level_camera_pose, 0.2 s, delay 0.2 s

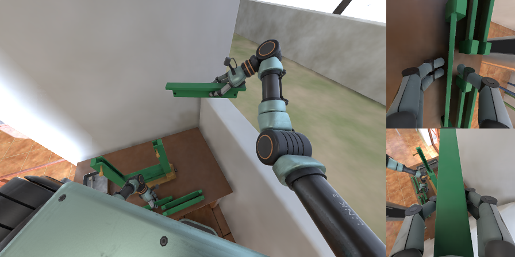R 83 331 488, -75 66 7, 8 -1 100, 14, tips 0 -15 145, 12 16 146, -12 16 146. L -246 966 165, 35 88 -32, 34 -43 -83, 24, tips 0 21 146, 12 -20 147, -12 -20 147. Base. Head 17 50. Camera 980, 0 77 64, 100 0 0
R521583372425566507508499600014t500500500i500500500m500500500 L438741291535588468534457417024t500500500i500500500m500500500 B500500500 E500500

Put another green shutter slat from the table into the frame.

R521583372425566507508499600000t500520491i500483493m500485494 L438741291535588468534457417010t500491500i500507500m500508500
